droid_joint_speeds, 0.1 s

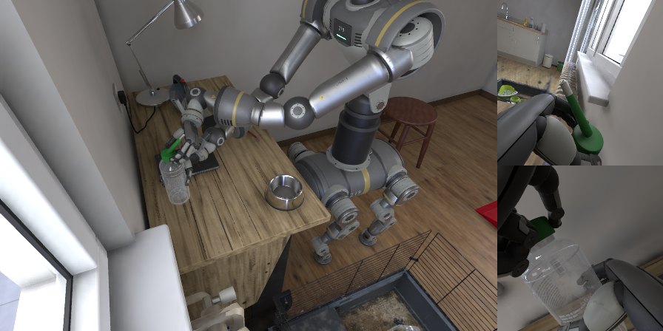R joints 59 -9 -29 42 -163 6 -106, 809 110 824, 40 86 -31, 91 -42 0, 58, tips 13 5 104, 18 75 105, 4 76 105, -10 78 102, -23 76 92. L joints 76 -3 -53 52 -25 -99 160, 803 107 928, 83 24 -51, 28 -96 1, 38, tips 13 -9 104, 20 -59 105, 5 -60 105, -9 -36 47, -18 -35 43. Torso joints 198. Camera 819 747 1453, -27 -68 -69, -93 37 -1

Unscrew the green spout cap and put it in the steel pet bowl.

[0.02, 0.00, -0.02, -0.04, 0.02, -0.02, 0.01, 0.46, 0.000, 0.000, 0.000, 0.000, 0.000, 0.000, 0.000, 0.000, 0.000, 0.000, 0.000, 0.000, 0.000, 0.000, 0.000, 0.04, -0.05, -0.01, -0.09, 0.02, 0.03, 0.02, 0.53, 0.000, 0.000, 0.000, 0.000, 0.000, 0.000, 0.002, -0.016, 0.002, 0.000, 0.000, 0.000, 0.000, 0.000, 0.000, 0.000]
